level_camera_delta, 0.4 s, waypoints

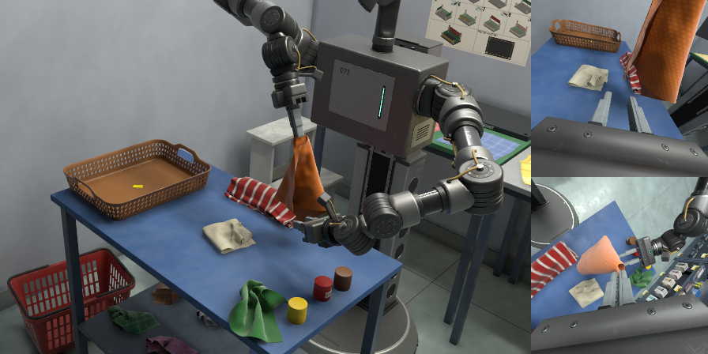R 126 612 1417, 29 89 -35, 36 -44 -82, 2. L 152 817 1311, -49 37 79, 85 0 52, 29. Base. Camera 947, 3 47 88, 100 -7 0

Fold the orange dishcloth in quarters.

R500500500500500500498 L491491519500502500500 B500500500
